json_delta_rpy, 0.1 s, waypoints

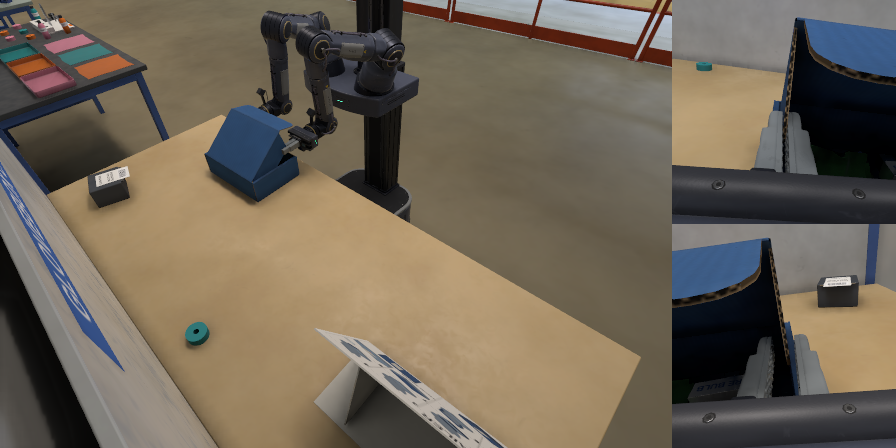R 580 -107 927, 100 1 -2, 1 -100 -4, 17. L 563 165 929, 100 8 -1, 8 -100 3, 2. Base. Camera 1187 1152 1675, -46 -54 -70, -72 69 -6

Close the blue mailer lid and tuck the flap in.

{"right": {"position": {"x": -0.5, "y": 0.5, "z": 0.4}, "rotation": {"roll": 0.0, "pitch": 0.4, "yaw": -0.1}, "grip": 0.20}, "left": {"position": {"x": -0.2, "y": 0.2, "z": -1.5}, "rotation": {"roll": -0.4, "pitch": 0.6, "yaw": 0.1}, "grip": 0.00}, "base": {"forward": -0.1, "left": 0.0, "turn_left": 0.0}}
